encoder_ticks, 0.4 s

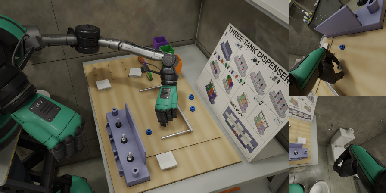R joints 132 74 -72 141 99 -115 88, 312 -237 321, 0 1 -100, 90 -44 -1, 0, tips 16 38 123, 17 49 125, 7 44 68, -10 41 61, -22 40 55. L joints 82 26 -78 60 113 -76 -98, 582 66 26, 21 -12 -97, 51 86 0, 13, tips 15 -27 124, 16 -67 125, 6 -44 74, -10 -40 66, -22 -39 60. Torso joints 231. Base. Camera 413 -546 729, 10 73 -68, 99 -14 0
3555,2890,1229,3654,3172,737,3050,0,16,38,123,17,49,125,7,44,68,-10,41,61,-22,40,55,2986,2347,1164,2732,3334,1186,933,13,15,-27,124,16,-67,125,6,-44,74,-10,-40,66,-22,-39,60,231,0,0,2048

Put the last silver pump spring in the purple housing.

3555,2890,1229,3654,3172,737,3051,0,16,41,122,17,50,125,7,44,69,-10,41,61,-21,40,55,2986,2347,1164,2732,3333,1186,932,7,15,-31,124,16,-62,125,6,-44,75,-10,-40,67,-21,-39,60,231,0,0,2048
